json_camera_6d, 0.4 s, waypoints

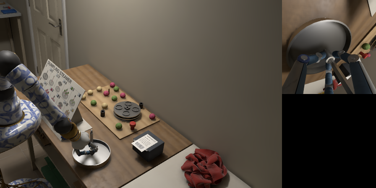R -246 271 1322, 32 56 76, 69 -69 22, 22, tips 0 -18 146, 17 9 146, -18 9 147. Base. Camera 1861, 9 -84 -53
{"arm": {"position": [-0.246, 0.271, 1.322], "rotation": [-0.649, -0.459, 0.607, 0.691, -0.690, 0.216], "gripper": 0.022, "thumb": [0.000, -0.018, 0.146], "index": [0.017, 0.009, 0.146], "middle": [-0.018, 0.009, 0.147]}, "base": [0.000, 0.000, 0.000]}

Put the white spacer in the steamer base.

{"arm": {"position": [-0.247, 0.282, 1.329], "rotation": [-0.648, -0.458, 0.609, 0.691, -0.690, 0.216], "gripper": 0.007, "thumb": [0.000, -0.015, 0.144], "index": [0.012, 0.009, 0.144], "middle": [-0.012, 0.006, 0.144]}, "base": [0.000, 0.000, 0.000]}
